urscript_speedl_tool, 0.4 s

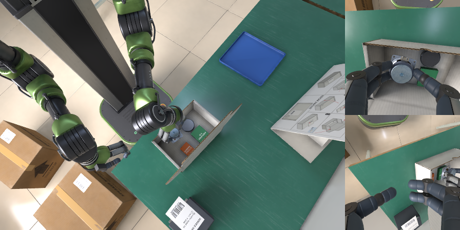R -261 719 91, 43 89 13, 70 -42 58, 20, tips 0 -19 129, 12 18 131, -12 18 130. L -74 741 186, -2 99 -14, 70 11 70, 38, tips 0 28 145, 12 -27 146, -12 -28 146. Base. Camera 846, -10 94 32, 99 11 0

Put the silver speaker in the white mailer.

speedl(in_tool([-0.001, -0.002, 0.000, 0.00, 0.00, 0.00]), a=5) # right
rq_move(215) # right
set_thumb([0.000, 0.000, 0.000]) # right
set_index([0.000, 0.000, 0.000]) # right
set_middle([0.000, 0.000, 0.000]) # right
speedl(in_tool([0.006, 0.002, 0.120, -0.14, 0.11, 0.00]), a=5) # left
rq_move(209) # left
set_thumb([0.000, 0.000, 0.000]) # left
set_index([0.000, 0.000, 0.000]) # left
set_middle([0.000, 0.000, 0.000]) # left
set_base([0.000, 0.000, 0.000])
